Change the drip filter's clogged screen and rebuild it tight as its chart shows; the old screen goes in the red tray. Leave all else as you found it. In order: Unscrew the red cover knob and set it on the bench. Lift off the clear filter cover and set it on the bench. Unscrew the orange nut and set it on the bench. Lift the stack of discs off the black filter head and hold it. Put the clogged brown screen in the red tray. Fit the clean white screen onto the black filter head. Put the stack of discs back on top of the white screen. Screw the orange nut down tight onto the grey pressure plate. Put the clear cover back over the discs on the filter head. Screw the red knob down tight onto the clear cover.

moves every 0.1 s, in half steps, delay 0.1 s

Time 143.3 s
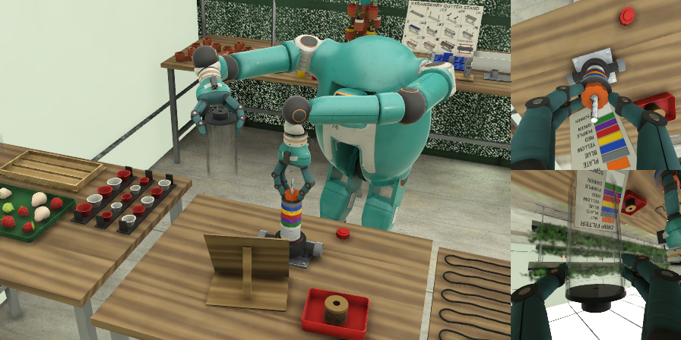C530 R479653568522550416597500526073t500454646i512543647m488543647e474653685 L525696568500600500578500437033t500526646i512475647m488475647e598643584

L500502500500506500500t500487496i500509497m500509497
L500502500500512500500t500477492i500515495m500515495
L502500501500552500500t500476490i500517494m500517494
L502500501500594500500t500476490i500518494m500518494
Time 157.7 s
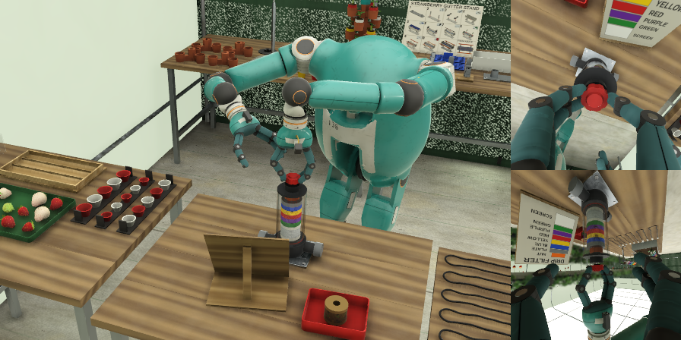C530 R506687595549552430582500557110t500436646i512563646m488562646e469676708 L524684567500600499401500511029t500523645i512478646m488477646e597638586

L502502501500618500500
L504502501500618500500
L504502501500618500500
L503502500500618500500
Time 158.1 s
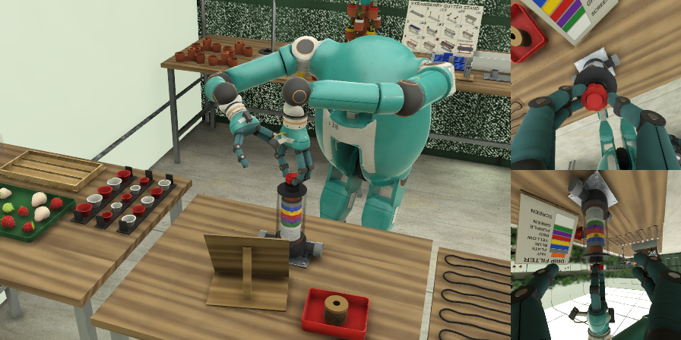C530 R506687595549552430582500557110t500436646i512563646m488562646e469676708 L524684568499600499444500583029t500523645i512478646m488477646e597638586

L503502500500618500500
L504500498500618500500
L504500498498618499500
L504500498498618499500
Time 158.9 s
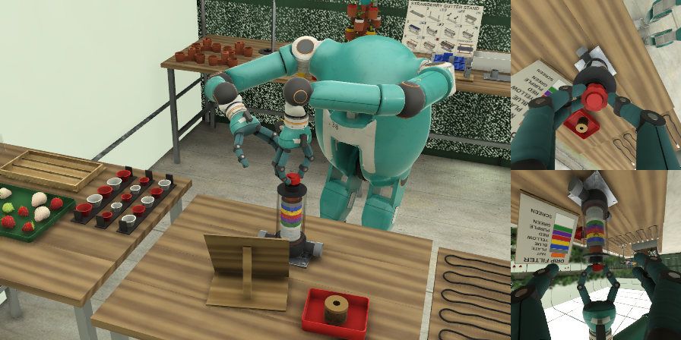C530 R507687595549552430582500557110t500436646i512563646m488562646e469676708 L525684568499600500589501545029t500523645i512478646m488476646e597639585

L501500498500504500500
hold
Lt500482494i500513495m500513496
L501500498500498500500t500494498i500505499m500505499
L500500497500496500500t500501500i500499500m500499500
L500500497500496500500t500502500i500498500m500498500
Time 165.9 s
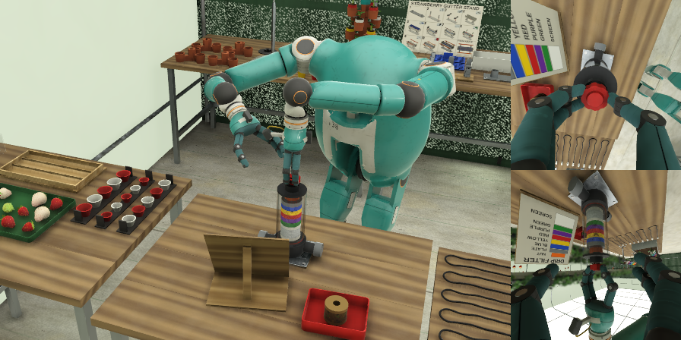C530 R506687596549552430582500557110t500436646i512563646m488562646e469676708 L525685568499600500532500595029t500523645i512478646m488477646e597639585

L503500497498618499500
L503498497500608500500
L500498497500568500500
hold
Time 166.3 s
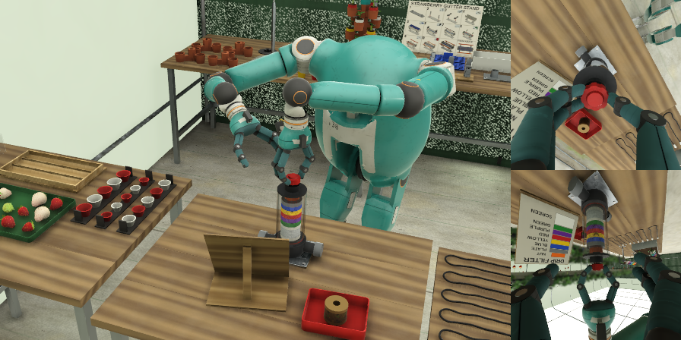C530 R506687596549552430582500557110t500436646i512563646m488562646e469676708 L525685568500600500591500542029t500523645i512478646m488477646e597639585

L501498498500504500500
hold
hold
L500500497500496500500t500482493i500512496m500513496
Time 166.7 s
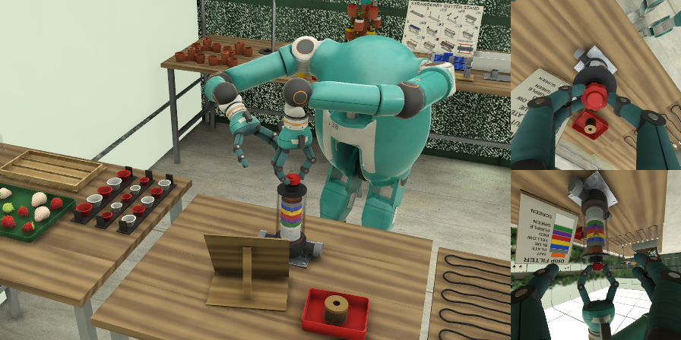C530 R506687595549552430582500557110t500436646i512563646m488562646e469676708 L525685568500600500593500538029t500523645i512478646m488476646e597639585

Lt500494498i500504499m500505499
L501498498499496502500t500501500i500499500m500499500
L501500498500486500500t500502500i500498500m500498500
L501500498500446500500t500503500i500497500m500497500
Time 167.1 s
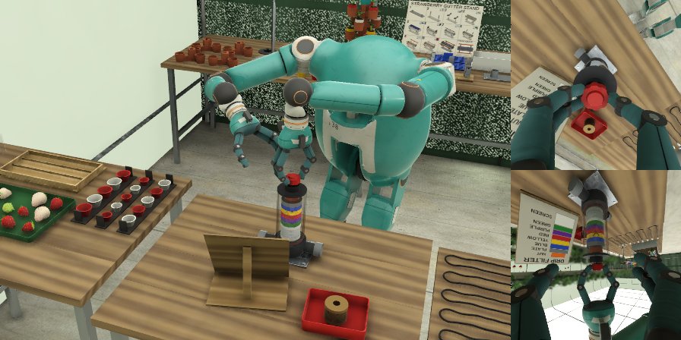C530 R506687596549552430582500557110t500436646i512563646m488562646e469676708 L525685568499600500591501541032t500525645i512476646m488475646e597639585

L500500500500406500500t500504500i500496500m500496500
L500500500500386500500t500505500i500494500m500495500
L500500500500382500500m500497500
L499500502500382500500t500503500m500498500
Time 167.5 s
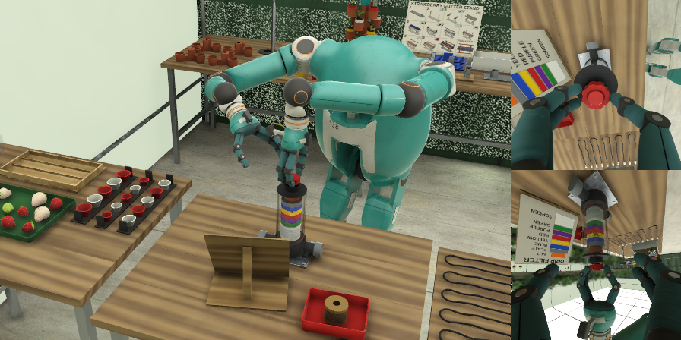C530 R507687595549552430582500557110t500436646i512563646m488562646e469676708 L525685568500600500544501590042t500530645i512471646m488470646e597639585

L499500502502382501500
L500500500502382501500
L500500500500382500500
L500500500500382500500
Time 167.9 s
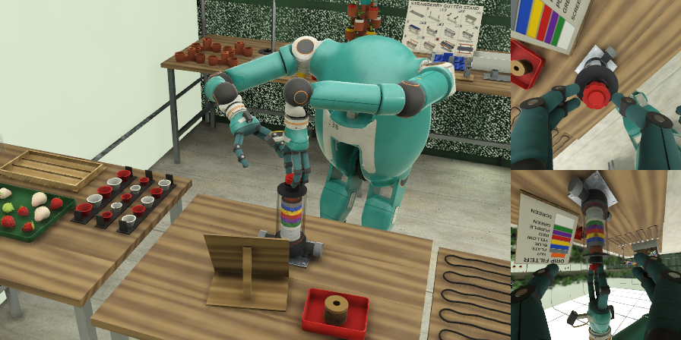C530 R507687595549552430582500557110t500436646i512563646m488562646e469676708 L525685568500600500458500591046t500532645i512469646m488469646e598638585

L500500500500382500500
L500500500500382500500
L499500502500382500500
L500500500502382501500
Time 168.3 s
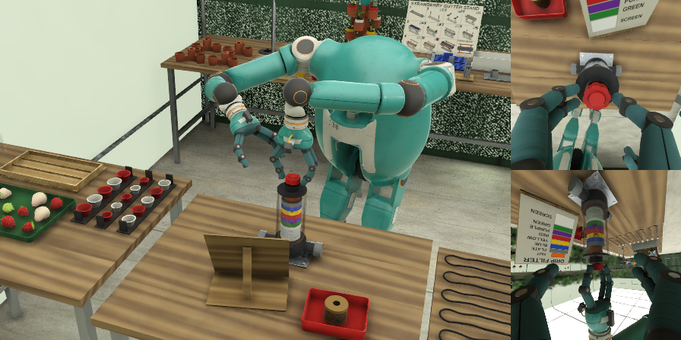C530 R507687595549552430582500557110t500436646i512563646m488562646e469676708 L525685568500600499403500525046t500532645i512469646m488469646e597638585

L500500500502382501500
L500500500501382498500
L500500500501382498500
L500500500500382500500
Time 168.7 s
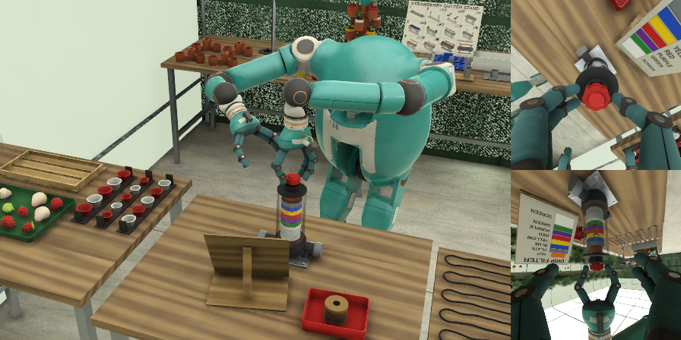C530 R507687595549552430582500557110t500436646i512563646m488562646e469676708 L525685568500600500419500441046t500532645i512469646m488469646e597637586

L500498500500382500500
L500498500500382500500
L500500500500382500500
L500502500500382500500
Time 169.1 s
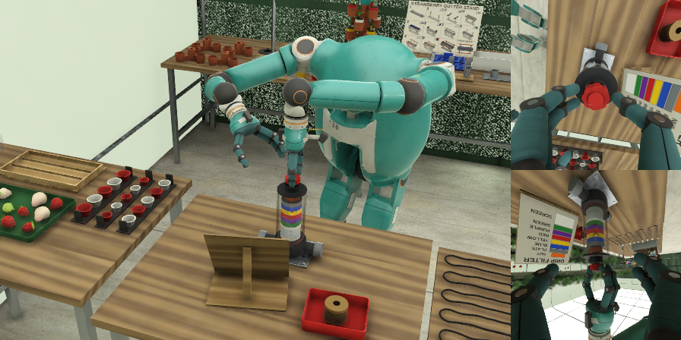C530 R507687595549552430582500557110t500436646i512563646m488562646e469676708 L525684568500600500495500400046t500532645i512469646m488469646e597637586

L500500500502382501500
L500500500502382501500
L500500500500382500500
L500500500501382498500
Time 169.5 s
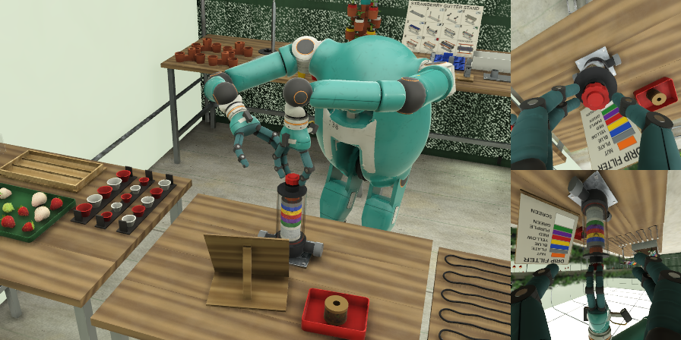C530 R507687595549552430582500557110t500436646i512563646m488562646e469676708 L525685568500600500574500433046t500532645i512469646m488469646e598636586

L500500500501390498500
L500500500500432500500
L500500500499476502500
hold
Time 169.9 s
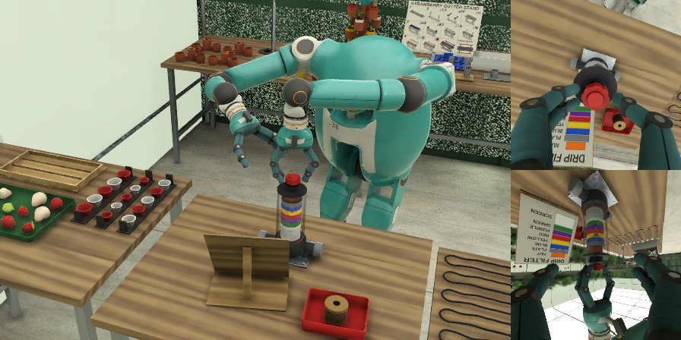C530 R506687595549552430582500557110t500436646i512563646m488562646e469676708 L525685568500600500599500490046t500532645i512469646m488469646e597635586

L500500500
Lt500496500i500504500m500503500
L500498500500502500500m500504500
L500498500500504500500t500496500i500505500
L500500500500504500500t500496500i500505500m500504500
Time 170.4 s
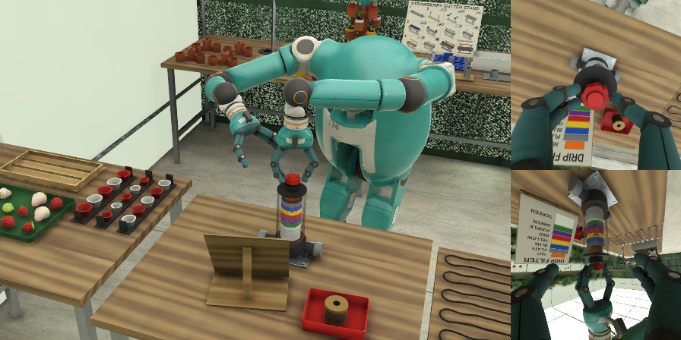C530 R506687595549552430582500557110t500436646i512563646m488562646e469676708 L525685568500600500599500490041t500529645i512471646m488471646e598635586

L500500500500504500500t500496500i500504500m500504500
L500500500500506500500t500496500i500504500m500504500
L500500500500506500500t500501500i500499500m500504500
L500500500500504500500t500497499i500503499m500502500
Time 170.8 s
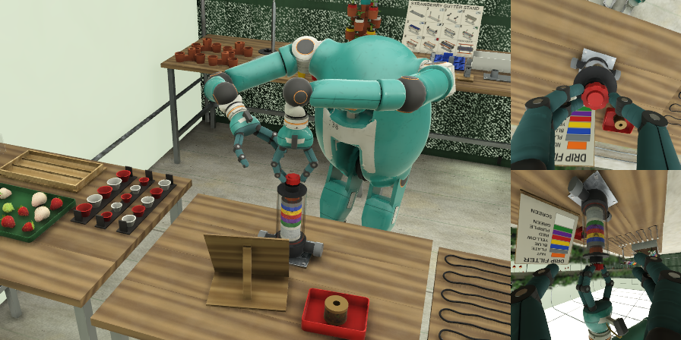C530 R506687595549552430582500557110t500436646i512563646m488562646e469676708 L525684568500600500599500486033t500526645i512475647m488475646e598635586

L502500501500512500500t500487496i500510497m500508498
L502500501500552500500t500482494i500514496m500511496
L500500500500594500500t500484495
L500500500500612500500m500512497
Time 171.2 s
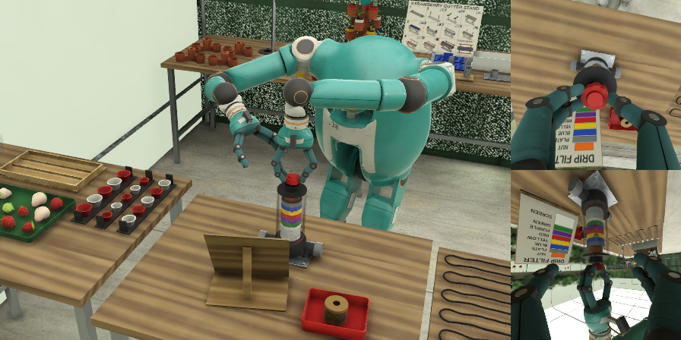C530 R506687595549552430582500557110t500436646i512563646m488562646e469676708 L525685568499600500595500469030t500524645i512476646m488477646e598635586

L500500500500616500500
L502500501500618500500t500484495i500513497m500512497
L502500501500618500500i500514496
L502500501500618500500t500482494i500514496m500513496
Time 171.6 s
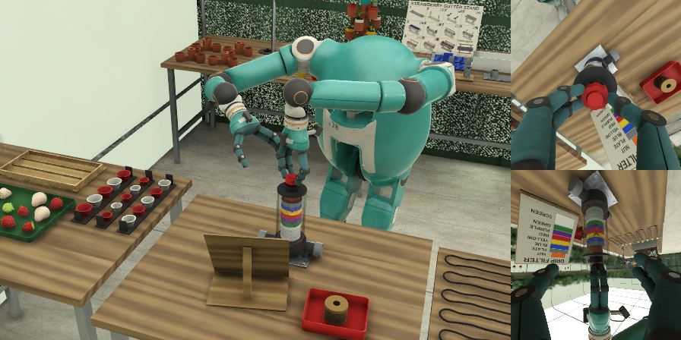C530 R506687595549552430582500557110t500436646i512563646m488562646e469676708 L525685568499600500538501408030t500524645i512477646m488477646e598636586

L502500501500618500500t500479492i500516495m500515495
L502500501500618500500t500477491i500518494m500517494
L502500501499618502500
L502500501499618502500
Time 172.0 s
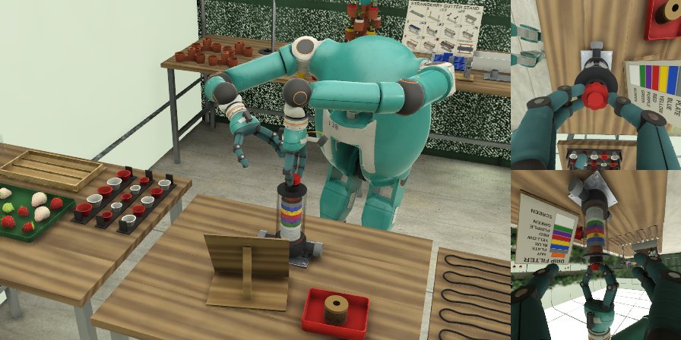C530 R506687595549552430582500557110t500436646i512563646m488562646e469676708 L525685568500600501453501412029t500524645i512477646m488478646e597637586

L502500501498618499500
L502500501498618499500
L502500501500618500500
L503500500500618500500
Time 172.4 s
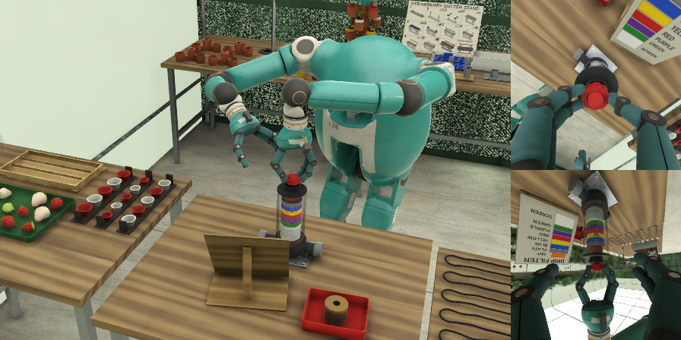C530 R506687595549552430582500557110t500436646i512563646m488562646e469676708 L525685568501600500402501480029t500524645i512477646m488478646e597638586

L503500500500618500500
L503500500500616500500
L503500500500616500500
L503500500499618502500
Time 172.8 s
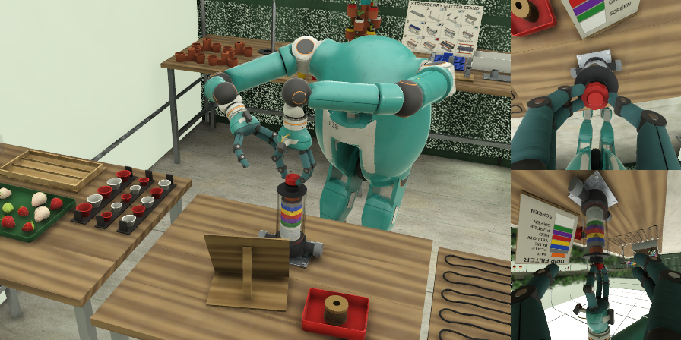C530 R506687595549552430582500557110t500436646i512563646m488562646e469676708 L525685568501600500422500563029t500524645i512477646m488478646e596638586

L503500500500618500500
L503500500500618500500
L501500498500618500500
L501500498500618500500
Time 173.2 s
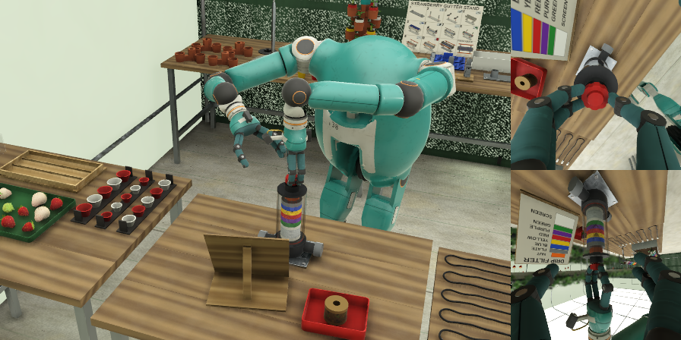C530 R506687595549552430582500557110t500436646i512563646m488562646e469676708 L525685568500600500499500600029t500524645i512477646m488478646e597639586

L501500498500618500500
L501500498500616500500
L501500498500608500500
L500500500500568500500
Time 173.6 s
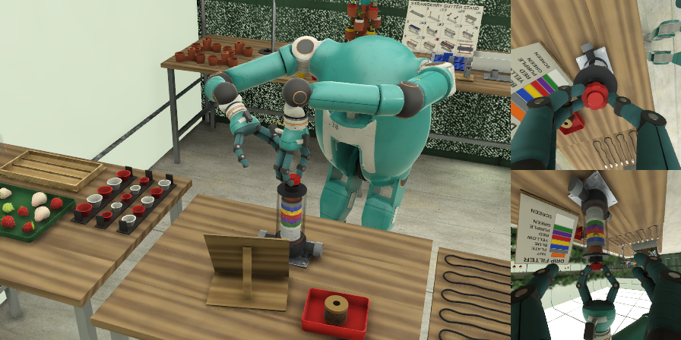C530 R506687595549552430582500557110t500436646i512563646m488562646e469676708 L525685568500600500577500564029t500524645i512477646m488478646e597639585

L500498500500526500500
hold
hold
hold
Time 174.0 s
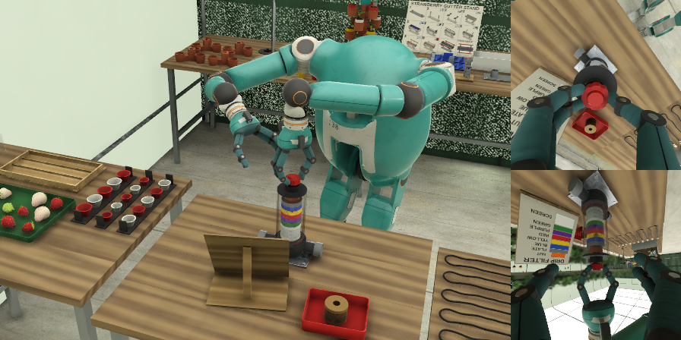C530 R506687595549552430582500557110t500436646i512563646m488562646e469676708 L525685568500600500593500538029t500524645i512477646m488478646e597639585

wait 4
L500498500500498500500t500488497i500509498m500508498
L500498500500496500500t500499500i500501500m500501500
L500498500500496500500t500501500i500499500m500499500
L502498501500488500500t500502500i500497500m500497500
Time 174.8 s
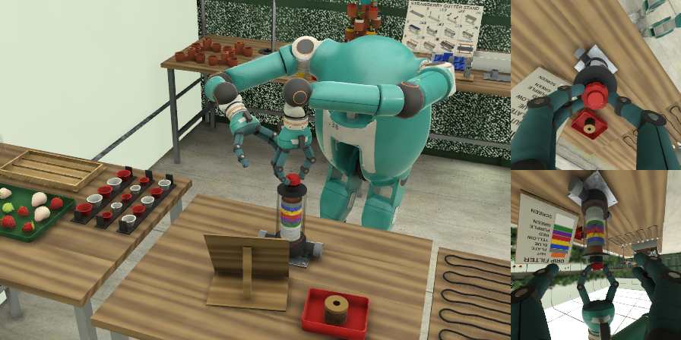C530 R506687595549552430582500557110t500436646i512563646m488562646e469676708 L525685568500600500592500540032t500525646i512476647m488477646e597639585

L502500501500448500500t500503500i500497500m500497500
L500500500500406500500t500506500i500494500m500494500
L500500500500386500500
L500500500500382500500t500503500
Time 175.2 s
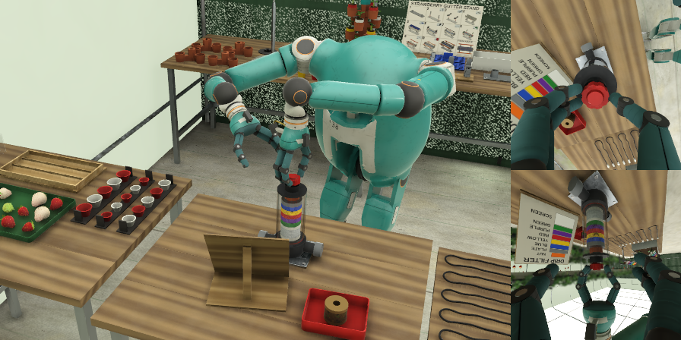C530 R506687595549552430582500557110t500436646i512563646m488562646e469676708 L525684568500600500563500578041t500530646i512471647m488472647e597639585

L500500500500382500500
L500500500500382500500m500499500
L500500500502382501500
L500500500502382501500
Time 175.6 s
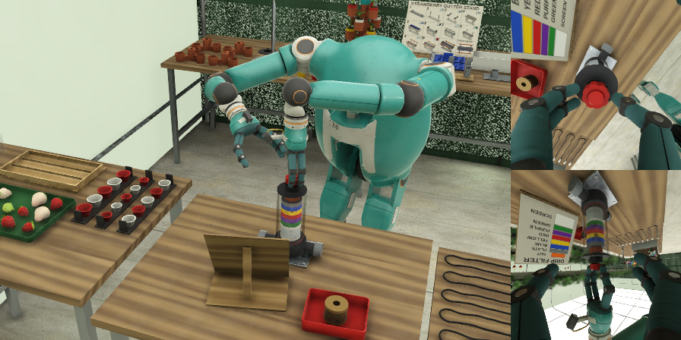C530 R506687595549552430582500557110t500436646i512563646m488562646e469676708 L525684568500600500480500598045t500532646i512469647m488469647e597638586

L500500500501382498500
L500500500501382498500
L500500500500382500500
L500500500500382500500
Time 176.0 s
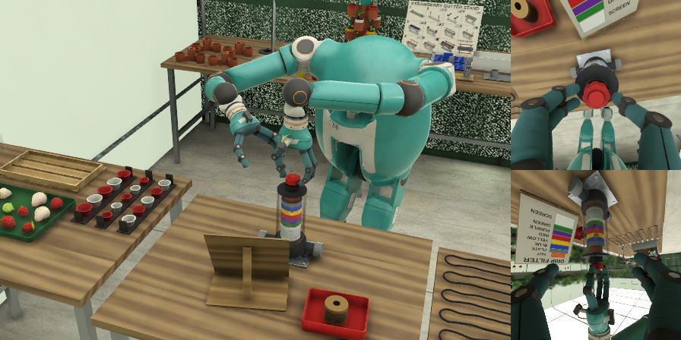C530 R506687595549552430582500557110t500436646i512563646m488562646e469676708 L525685568500600501411500546045t500532646i512469647m488469647e597638586

L500500500500382500500
L500500500500382500500
L500500500501382498500
L500500500501382498500
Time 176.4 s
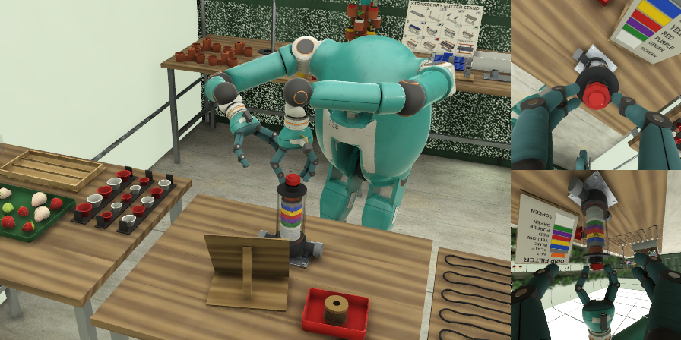C530 R506687595549552430582500557110t500436646i512563646m488562646e469676708 L525685568500600500408500460045t500532646i512469647m488469647e597638585

L500500500500382500500
L500498500500382500500
L500500500501382498500
L499500502501382498500
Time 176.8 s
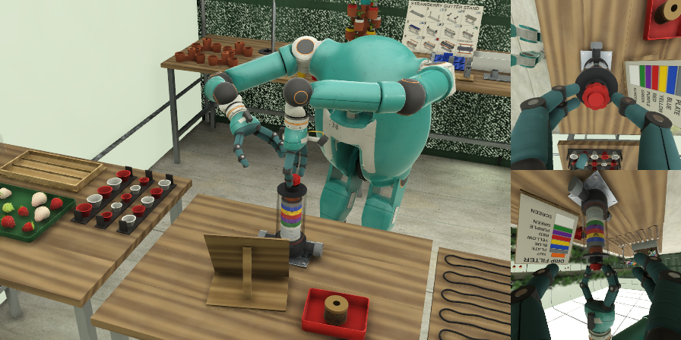C530 R507687595549552430582500557110t500436646i512563646m488562646e469676708 L525684568500600500473500404045t500532646i512469647m488469647e598637585

L499500502500382500500
L502500501500382500500
L503500500500382500500
L501500498500382500500
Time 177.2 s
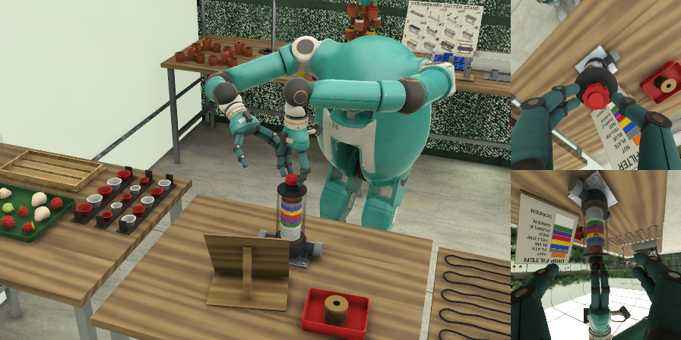C530 R506687595549552430582500557110t500436646i512563646m488562646e469676708 L525685568500600500557500418045t500532646i512469647m488469647e598636586

L500500500501382498500
L500500500501390498500
L500500500500432500500
L500500500500476500500
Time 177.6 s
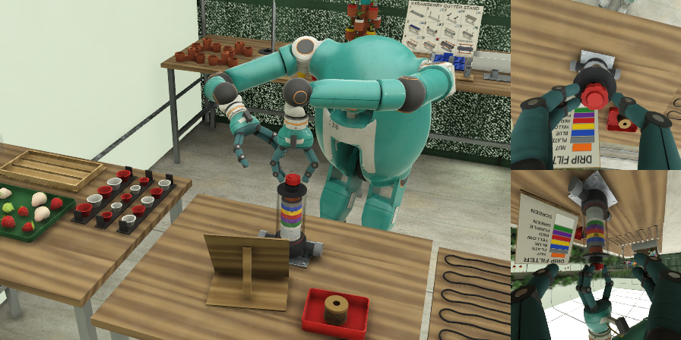C530 R506687595549552430582500557110t500436646i512563646m488562646e469676708 L525685568500600500599500486045t500532646i512469647m488469647e598635586

L500500500500496500500
hold
Lt500496500i500505500m500504500
L500498500500502500500t500495500m500505500
L500500500500504500500t500495500i500505500m500505500
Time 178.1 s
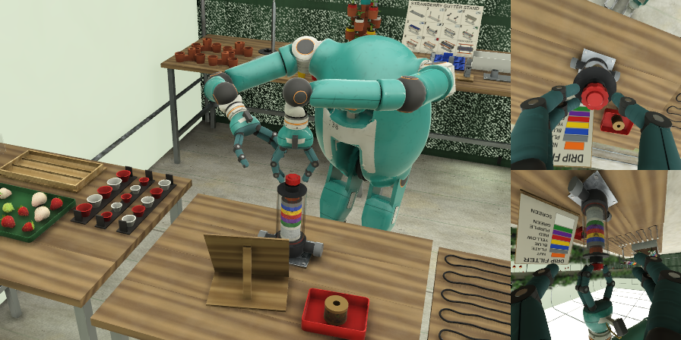C530 R506687595549552430582500557110t500436646i512563646m488562646e469676708 L525685568500600500600500490044t500531646i512470647m488470647e598635586

L500500500500506500500t500495500i500505500m500505500
Lt500495500i500505500m500505500
L500500500500504500500t500500499i500505500m500505500
L500500500500506500500t500496499i500503499m500503499
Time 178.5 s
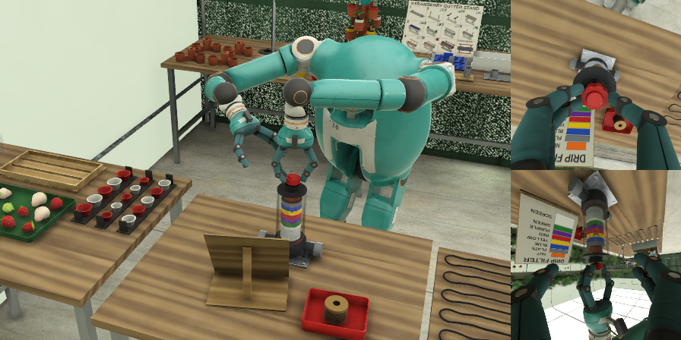C530 R507687595549552430582500557110t500436646i512563646m488562646e469676708 L525684568500600500599500487033t500526646i512476647m488475647e598635586

L500500500500506500500t500486496i500509497m500509497
L500500500500512500500t500477492i500515495m500515495
L500500500500552500500t500475490i500518494m500517494
L499500502500594500500i500519493m500518494
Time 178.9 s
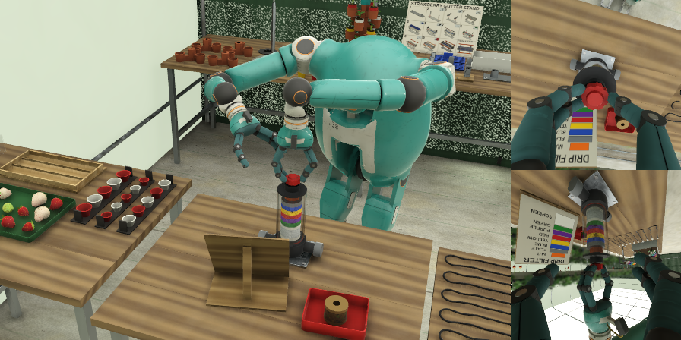C530 R506687595549552430582500557110t500436646i512563646m488562646e469676708 L525685568500600500598500481030t500524645i512477647m488477646e598635586

L499500502500612500500
L499500502500616500500
L500500503499618502500
L500500503499618502500
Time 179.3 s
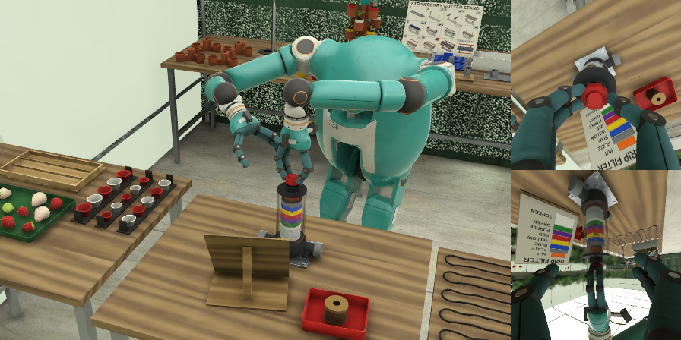C530 R506687595549552430582500557110t500436646i512563646m488562646e469676708 L525685568500600500557500418029t500524645i512477646m488477646e597636586

L500500503500618500500
L500500503500618500500
L502500504500618500500
L502500504498618499500
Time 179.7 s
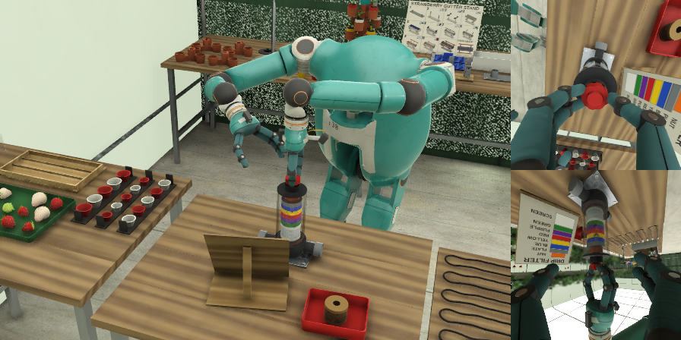C530 R506687595549552430582500557110t500436646i512563646m488562646e469676708 L525685568499600500473500404029t500524645i512477646m488478646e598637585

L502500504498618499500
L503500503500618500500
L503500503500618500500
L503500503498618499500
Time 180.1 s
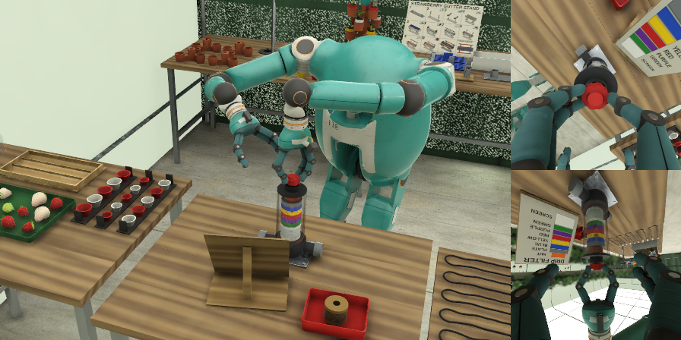C530 R506687595549552430582500557110t500436646i512563646m488562646e469676708 L525685568499600500409499459029t500524645i512478646m488478646e597638585

L503500503498618499500
L504498501500616500500
L504498501500616500500
L504500501500618500500
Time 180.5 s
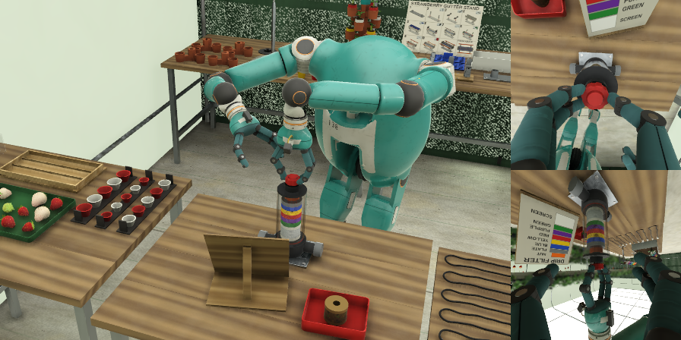C530 R506687595549552430582500557110t500436646i512563646m488562646e469676708 L525685568500600500410500544029t500524645i512478646m488478646e597638586

L504500501500618500500
L503500500500618500500
L503500500499618502500
L503498500499616502500
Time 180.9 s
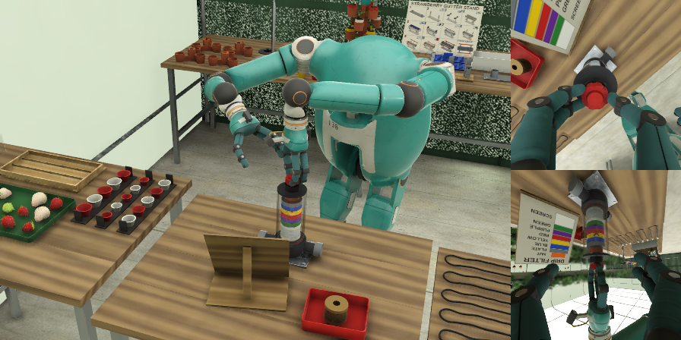C530 R506687595549552430582500557110t500436646i512563646m488562646e469676708 L525685568500600500478500597029t500524645i512477646m488478646e597639586

L503498500500616500500
L503500500498618499500
L501500498499618502500
L501498498500610500500
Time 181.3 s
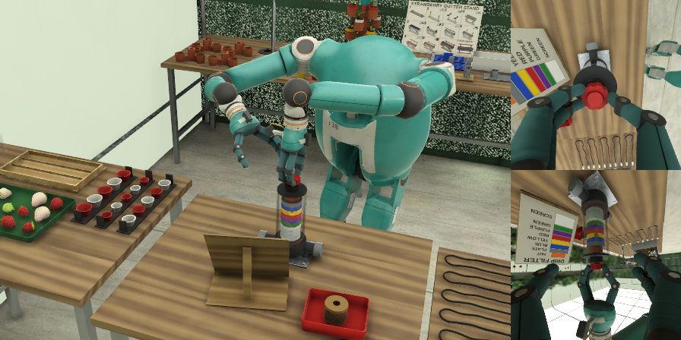C530 R506687595549552430582500557110t500436646i512563646m488562646e469676708 L525685568500600500561500579029t500524645i512477646m488478646e597639585

L501498498500568500500
L500498500500524500500
hold
hold
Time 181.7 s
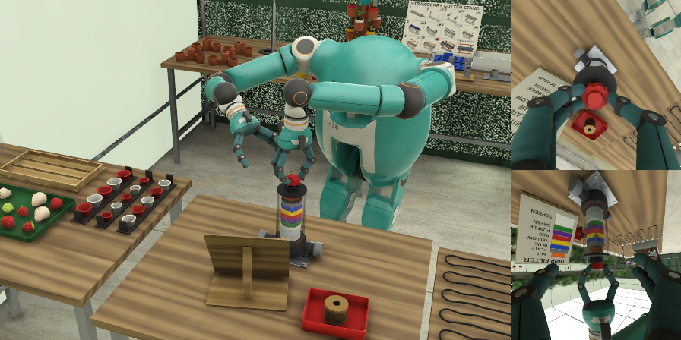C530 R506687595549552430582500557110t500436646i512563646m488562646e469676708 L525685568500600500592500538029t500524645i512477646m488478646e597639585

L500498500500498500500t500482493i500514496m500513496
L500498500500496500500t500494498i500505499m500504499
L500500500500496500500t500501500i500499500m500499500
L500500500500488500500t500502500i500498500m500498500
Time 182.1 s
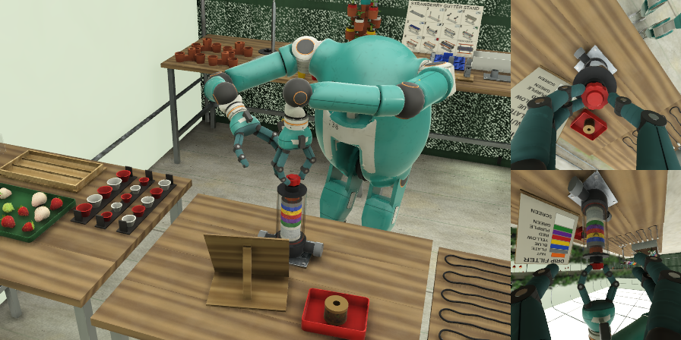C530 R506687595549552430582500557110t500436646i512563646m488562646e469676708 L525685568500600500592500540031t500525645i512477647m488477646e597639585

L500500500500450500500t500503500i500497500m500497500
L500500500500410500500t500503500i500496500m500496500
L500500500500392500500t500505500i500494500m500494500
L500500500500388500500
